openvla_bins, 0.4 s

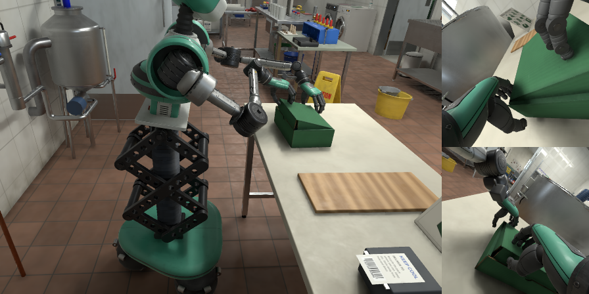R 281 -205 1412, 26 82 51, 96 -28 -4, 33, tips 15 26 123, 21 73 125, 4 76 125, -12 73 122, -28 72 110. L 426 -170 1493, 7 94 32, -54 -23 81, 60, tips 15 -9 124, 21 -84 125, 4 -84 125, -12 -85 121, -27 -87 109. Base. Camera 1402, 3 -87 -49

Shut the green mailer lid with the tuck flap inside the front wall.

125 139 134 122 99 178 104 128 122 129 127 131 129 127 128 129 128 129 128 128 132 128 128 128 128 128 128 128 159 128 128 128 128 128 128 128 128 128 128 128 128 128 128 128 128 128 128
